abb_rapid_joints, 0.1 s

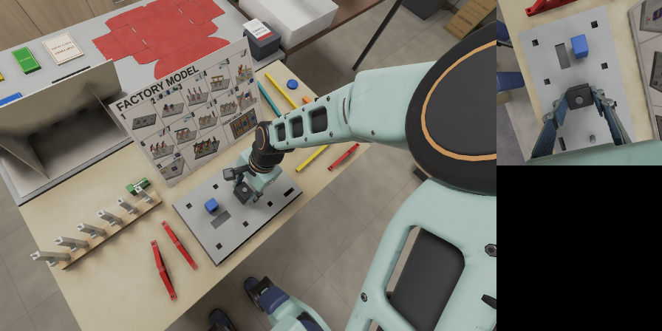R joints 56 48 20 113 -16 28 -117, 371 -231 67, 0 17 -99, 100 0 1, 52. Torso joints 454. Base. Camera 251 -55 741, 24 -32 -92, -63 -77 10
MoveAbsJ [56.0,47.6,20.0,113.3,-15.5,28.0,-117.3], vmax, fine, tool0;
g_MoveTo 51.9;
Set_torso [454.3];
Set_base [0.0,0.0,0.0];

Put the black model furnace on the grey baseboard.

MoveAbsJ [55.8,48.2,19.8,113.2,-15.7,27.5,-117.2], vmax, fine, tool0;
g_MoveTo 42.5;
Set_base [0.0,-0.1,0.0];
